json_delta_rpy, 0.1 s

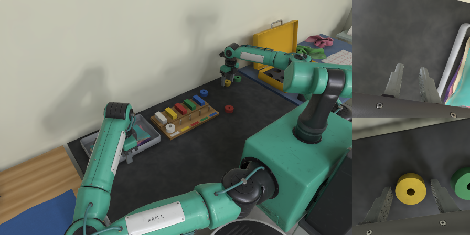R 742 -431 867, 0 0 -100, -1 -100 0, 63. L 460 399 1015, 1 0 -100, 100 0 1, 26. Base. Camera -149 629 1748, 60 -45 -65, -60 -80 0

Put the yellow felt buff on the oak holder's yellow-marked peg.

{"right": {"position": {"x": 0.2, "y": 0.6, "z": 0.6}, "grip": 0.55}}
